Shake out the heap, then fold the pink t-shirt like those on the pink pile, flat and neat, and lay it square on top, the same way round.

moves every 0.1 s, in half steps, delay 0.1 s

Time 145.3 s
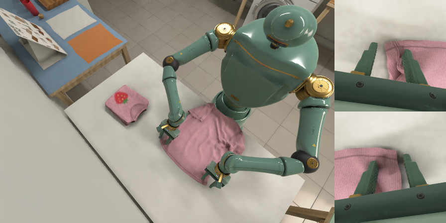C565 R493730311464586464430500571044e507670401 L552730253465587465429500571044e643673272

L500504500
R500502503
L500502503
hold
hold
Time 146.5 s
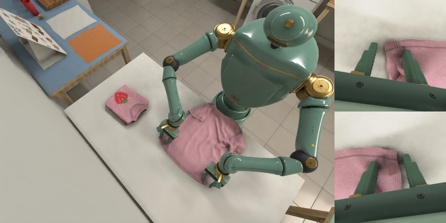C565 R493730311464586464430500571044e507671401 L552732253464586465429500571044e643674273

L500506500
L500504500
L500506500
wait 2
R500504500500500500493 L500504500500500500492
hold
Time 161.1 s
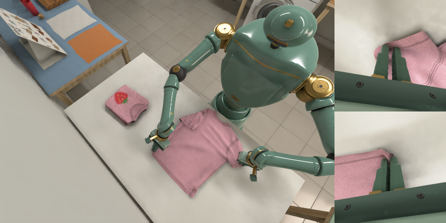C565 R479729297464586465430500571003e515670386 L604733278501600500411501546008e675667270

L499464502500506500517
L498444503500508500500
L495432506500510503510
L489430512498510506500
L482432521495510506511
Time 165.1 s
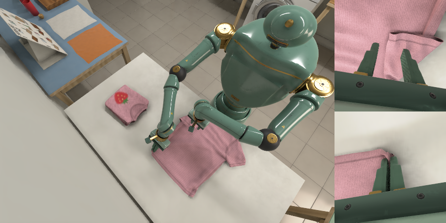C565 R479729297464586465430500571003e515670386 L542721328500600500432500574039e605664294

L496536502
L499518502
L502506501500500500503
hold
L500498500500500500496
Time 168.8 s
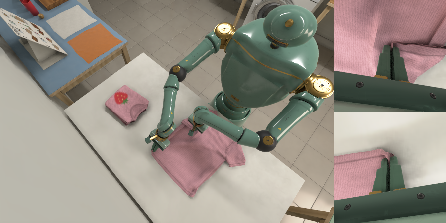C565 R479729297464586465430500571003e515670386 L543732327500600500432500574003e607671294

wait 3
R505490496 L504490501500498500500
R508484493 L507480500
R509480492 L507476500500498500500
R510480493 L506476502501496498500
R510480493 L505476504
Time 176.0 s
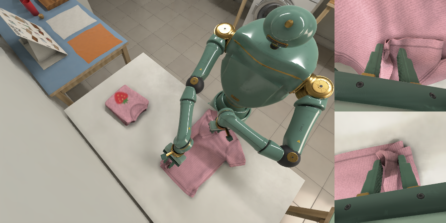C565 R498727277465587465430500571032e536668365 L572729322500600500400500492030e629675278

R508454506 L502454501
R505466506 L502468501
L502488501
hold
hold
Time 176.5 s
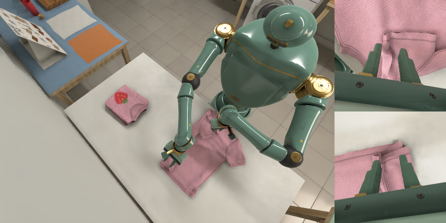C565 R499720278465587465430500571032e531664368 L572722322500600500400500492030e628671277

hold
hold
R506484505500500500507 L507490490499506502507
R512470507500500500520 L516478479495512504522
R517454510 L525464469494516505500
R522446514500500500514 L531456461494522505514
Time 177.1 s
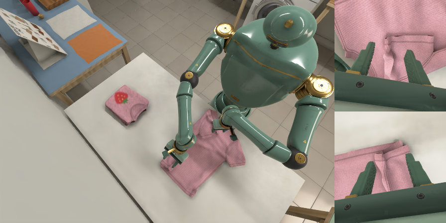C565 R502714279465587465430500571052e528661370 L575718318498600497400498500052e632667274

R521442516 L531450455492524507500
R519442514500500500511 L530450453491526506511
R516446515 L529450454490526503500
R515448516501500498509 L529450454490526503510
R515450514 L527452453490526503500
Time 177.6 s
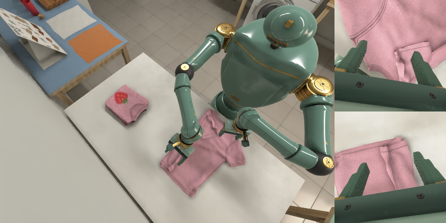C565 R506701283464586464430500571086e523654374 L583706307492599492403494521086e643657269

R513452512502500501510 L525450449490526503509
R513456512 L523450449490526503500
R513454512500500500509 L521450448489526502510
R512456511 L519450447489526502500
R510460510500500500505 L517452448490524503504
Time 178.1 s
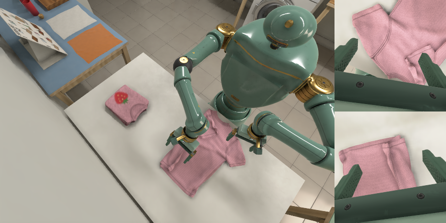C565 R510687287464586465429500571105e520645377 L590691292486598485412495548106e660645267

R507468508 L512460457492520504500
R505480506 L508472469493516502500
R502490504 L505486484
hold
L502498501
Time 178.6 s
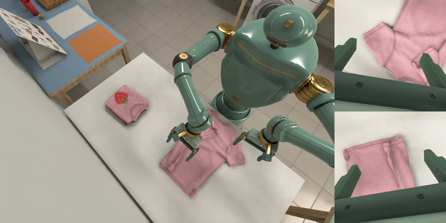C565 R511683288464587465429500571110e519642377 L592685285482597483419495558110e667642267

hold
R502498501
hold
L499500502
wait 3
B501503500
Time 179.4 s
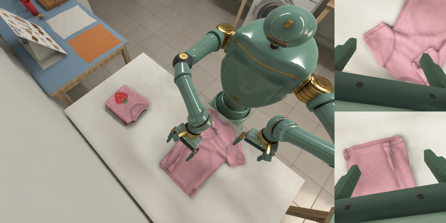C565 R511682288464587465429500571110e520642377 L591685285482597483419495558110e667642267

B505513500
B510527500
B514538500
B516546500
B517549500
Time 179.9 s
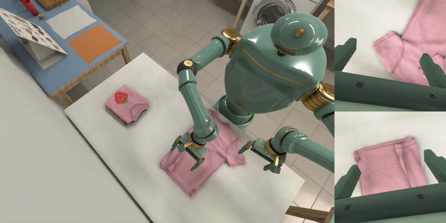C565 R517683275464587465429500571110e524642367 L597685272483597483419496558110e671642257

B517548500
B515542500
B512532500
B507520500
hold
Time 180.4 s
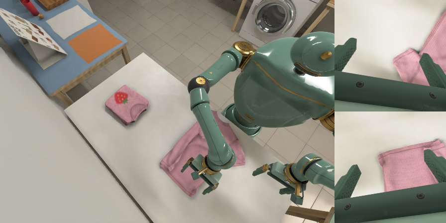C565 R528683253464587465429499571110e536642344 L608685251482597483419495558110e683642234

hold
hold
hold
hold
hold
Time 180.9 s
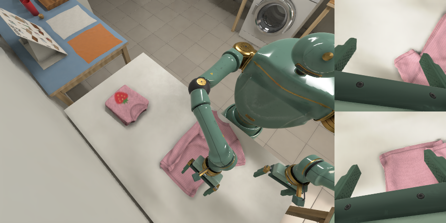C565 R528683254464587465429500571110e536642343 L608685251482597483419495558110e683642233

hold
R503508500500500500495 L498508509501506498496
R506518495500500500486 L496516515501514496486
R507528490 L492526521502520494500
R507532490500500500491 L489532529503526492491
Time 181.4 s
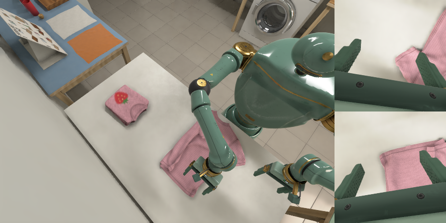C565 R528685253464587465429500571096e536643343 L607688253484597485423497563096e682643233

R508536489 L488536533503528492500
R508538489500500500491 L489538532503530492491
R510538490 L489536532504530491500
R510538490498500499491 L489536532503528490491
R508538489 L489536532502528491500
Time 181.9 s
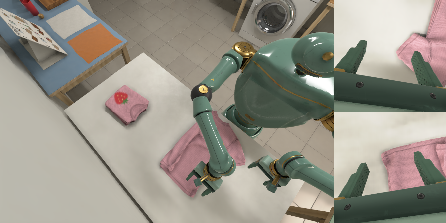C565 R530696250464587465430500571069e539649340 L604698261489599492442500582069e674647233

R508538489499500502491 L489536532503530492491
R511538488 L491536533503528492500
R511538488500500500491 L489536532503528492491
R510536490 L489536532504528491500
R507534490500500500495 L490534530504528491495
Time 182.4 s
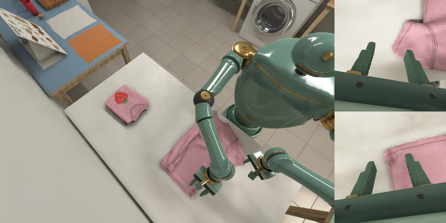C565 R533707246464587465430500571051e542655337 L600708270496600497466501594051e665650234

R509530492 L492528524502524494500
R506520495 L494520518502516497500
R504510498 L498510509501508498500
hold
hold
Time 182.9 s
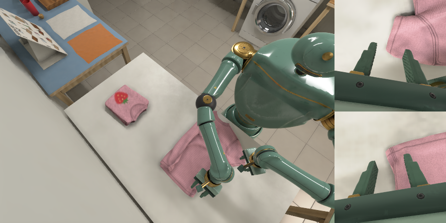C565 R534713245464587465430500571046e545659335 L599714274500600500481500598046e659653235

hold
R500498500
hold
hold
L500498500
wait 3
R500508500498500499503 L500510503500502500503
R500520497498500499495 L500524503500502500495
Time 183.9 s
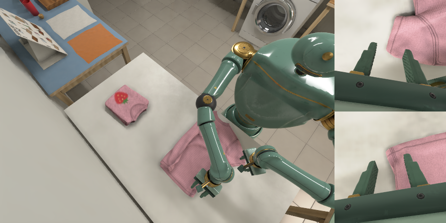C565 R534713244465587465430500571049e545660335 L599714274500600500482500598049e658653235

R499534494e509510494 L499540504500502500500
R499542494499500502497e514510491 L501550506500504500491
R499546494e516518492 L501554506500504500500
R499546494 L501552506500504500500
R499538494 L499542504500504500500
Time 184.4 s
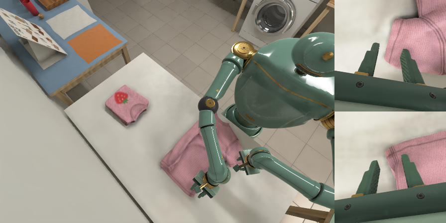C565 R533725243464586465430500571039e549664333 L599728275501600500485500599038e657661236

R501524496 L499530504
R501512498 L500514503500502503500
R500504500500500500503 L502504501499500502503
L502500501500500500500
R502498501500500500497 L499498502500500500495
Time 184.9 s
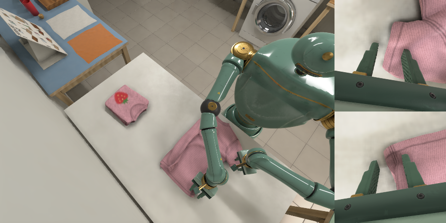C565 R533729242464586465430500571042e552667332 L598732276500600500486500599041e657663237

L500498500
hold
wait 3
R500500500 L502502501
R498502499 L502504501
hold
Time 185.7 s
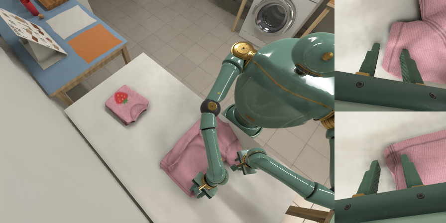C565 R533729242464586465430500571037e552667332 L598732276500600500486500599036e657663237

R500502500 L499502502
L499504502
R500500500
R500500500 L500504500
R500502500
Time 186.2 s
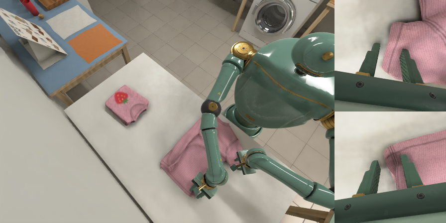C565 R533729242464586465430500571037e552667331 L598733276500600500486500599036e657664237

R498502499
hold
hold
L502502501
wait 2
R499500502502500501500 L500502500503500500500
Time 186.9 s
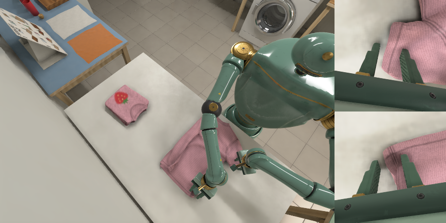C565 R533730241464587465430500571037e553668331 L598733276500600500486500599035e657664237

R499500502504504505500 L500504500509500502500
R500500500505504506494 L500502500509500502494
R500500500 L502502501
R498500503502502501490 L500502503500500500494
R498498503 L502502504500500500500
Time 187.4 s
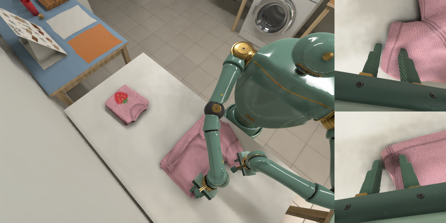C565 R532730241461586468431496572031e556667329 L598733276499600505487495599030e659665236

R499500502500500500490 L502502504500500500492
R498500503500500500490
R498502503500500500496 L500504503500500500494
R496502502
R498502503500500500496 L500504503500500500497
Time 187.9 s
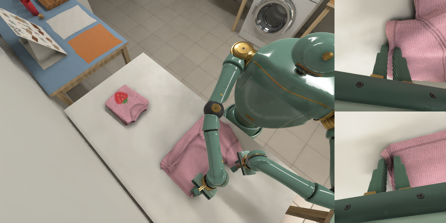C565 R532730242461586468431496573011e555667330 L598733276499600505486495599010e659665237

R496502502
R496502502500500500495 L500502503500500500495
R498502503 L502502504
hold
L500504503
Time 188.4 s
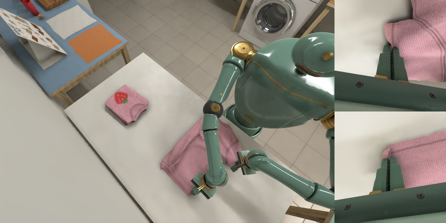C565 R531730242460586468432496573003e554667330 L598733277499600505486495599003e659665237

R499504502
hold
hold
R498500503500500497500 L498494506500498500500
R495496504 L494484511500494500500
R494490505500498497500 L488474516500490503500
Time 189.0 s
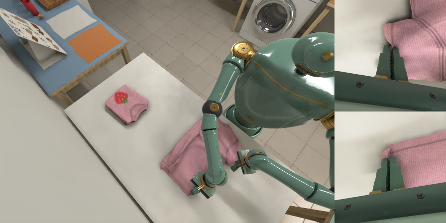C565 R530730243461586468432496573003e554667331 L598732278499600505485495599002e658665237

R495486506497496498500 L484464521500488503500
R495484506497498498500 L483460522500488503500
R492486507498498496500 L483464522502486504500
R492486507 L482466524505484504500
R492486507498498499500 L482468524505484504500
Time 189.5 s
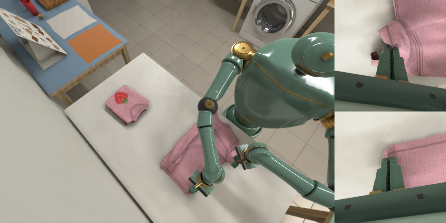C565 R528726245464587466430499571003e548665334 L593722284495600506472492596002e653662238

R492488507 L479466524508482503500
R491488508 L478466526511480506500
R491488508 L478468526511480506500
R494488508 L478468526511482506500
R493488510 L477470528511482506500
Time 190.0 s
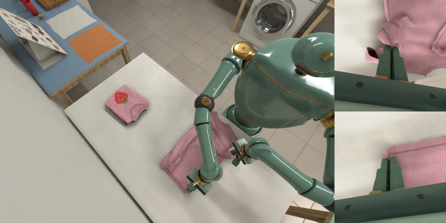C565 R526723246465587465429500571003e544663336 L587713290489598513456483588002e649662239

R491490508 L477474528511480506500
R492494507 L478482526511480506500
R494496508 L479488524511480506500
R494498508 L479494524510480503500
R494500508 L479502524512480501500
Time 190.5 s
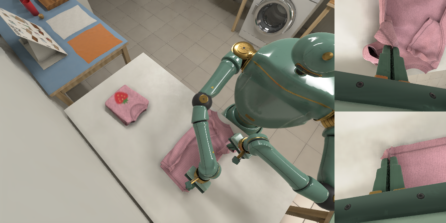C565 R524722248465587465429500571003e542662338 L581709296482596519443474578002e646665241

R494500508 L481508523512480501500
R495502506 L482514521512480501500
R495502506 L481518523510480500500
R495504506 L481520523510478500500
R495504506 L481520523510478503500
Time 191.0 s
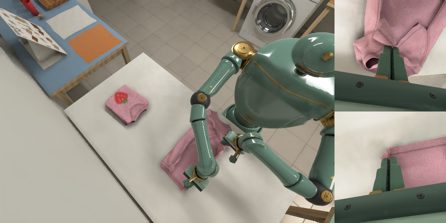C565 R522723250465587465429500571003e540663340 L575713303477594525428466561002e642673245

R495504506 L481522523510480503500
R495504506 L479524522510482500500
R495504506 L479524522510482497500
R492506507 L481526523508482499500
R495506506 L479528524508482499500
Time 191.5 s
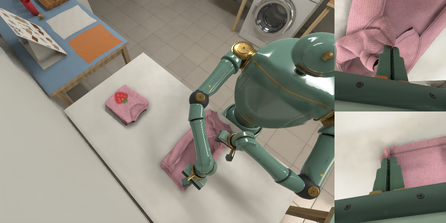C565 R521724252465587465429500571003e538663341 L569720309473592529419462544002e640681250

R495506506 L479532524508482499500
R495506506 L478532523508482499500
R496506505 L483526520507486498500
R499504504 L488520513504490498500
R500502503 L495510506503494500500
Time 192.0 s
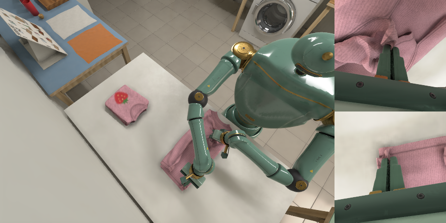C565 R520726253465587465429500571003e538664342 L564727314471591531413461531002e638688255

L499502504
R500500500
hold
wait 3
R496498505
R493500510
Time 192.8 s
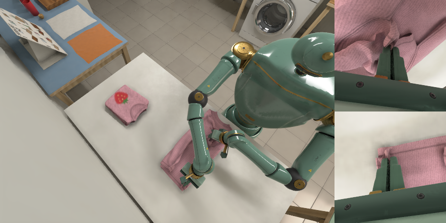C565 R520726253465587465429500571003e538665343 L563728314470590531413461529002e638689256

R490500510
R490502510
R491502508
R491500508
hold
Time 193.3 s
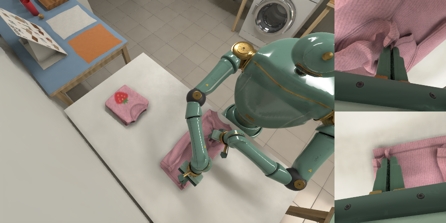C565 R517727255465587465429500571003e535665345 L563728314470590531413461529002e638689256

hold
hold
hold
R500500503500500500514
R500500503500500500511
hold
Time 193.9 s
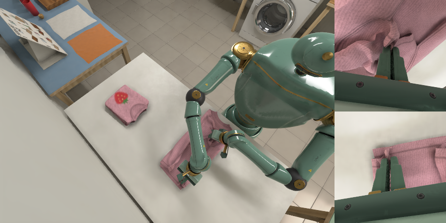C565 R516727256465587465429500571016e535665345 L563728314470590531413461529002e638689256

hold
R500496500498500499512
R498492503
R497480508500500500505
R500460510
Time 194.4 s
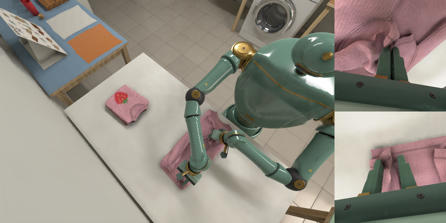C565 R516726256465587464429501571026e534665346 L563728314470590531413461529002e638689256

R501460508
R502478504
hold
hold
hold
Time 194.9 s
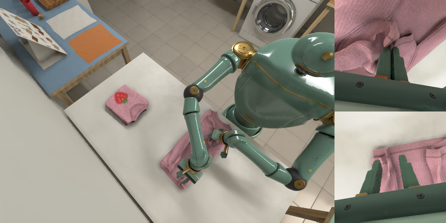C565 R516720258465587465429500571030e532661348 L563728314470590531413461529002e638689256

R501484508500500500507
R500470517500502500522
R498456526
R499446532500500500515
R498438533
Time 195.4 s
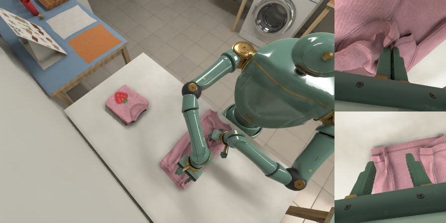C565 R516713262465587465430500571066e528655353 L563728314470590531413461529002e638689256

R498438533502500501513
R496438532
R495438534501500498512
R493438532
R493438532500500500512
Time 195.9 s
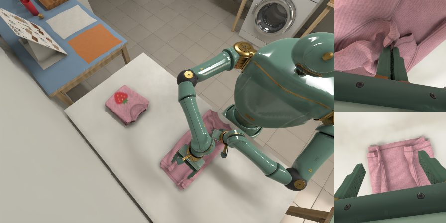C565 R515696271465587465430500571092e523645362 L563728314470590531413461529002e638689256

R493436532
R493438530502502501506
R492450524
R495464516501500498500
R498482509
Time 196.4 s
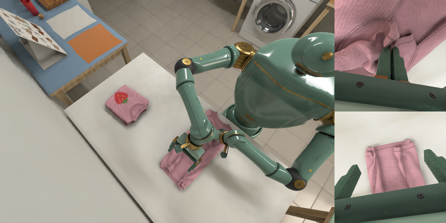C565 R513681278464586465430500571110e521637368 L564728314470590531413461529002e638689256

R499492504
hold
hold
hold
hold
L500492500498498496500
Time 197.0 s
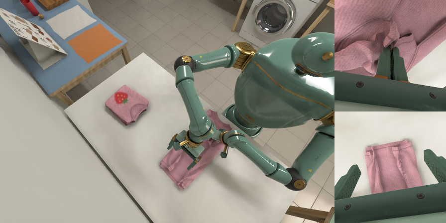C565 R513680279465587465430500571110e521636369 L563728314470590531413461529002e638689256

L501484498495494494500
L502478501492492491500
L502474501490492487500
L500476503489492484500
L498482503489492484500
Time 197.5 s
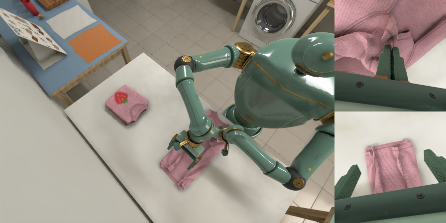C565 R513680279465587465430500571110e521636368 L563723314477595522407472525002e631681257

L499488504489492484500
L499492504488492486500
L498496506488492486500
L497502508486492485500
L496508509486494485500
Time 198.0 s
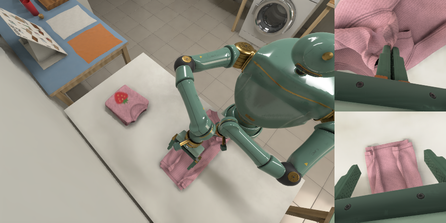C565 R513680279465587465430500571110e521636368 L563721315490599510403488521002e621674262

L497514510485494486500
L496518512485494486500
L494522515487494488500
L495520514490496490500
L496514509493498492500
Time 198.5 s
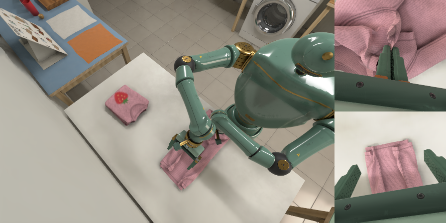C565 R513680279465587465430500571110e521636368 L561726318501600499401501517002e614671270

L499508504495498496500
hold
hold
hold
L500498500500500500514
L500498500500500500512
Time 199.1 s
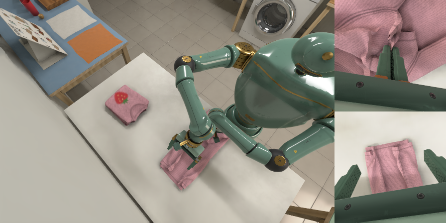C565 R513680279465587465430500571110e521636368 L561728319503600496401504515002e612670274

hold
hold
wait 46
L502498501500500500512
L499496502
L493490502500500500508
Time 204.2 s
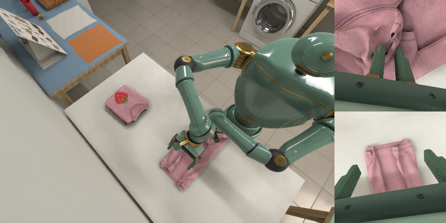C565 R513680279465587465430500571110e521636368 L561728319504600496401504515026e612670274

L493470502
L497454500
L500464500
L502486501
hold
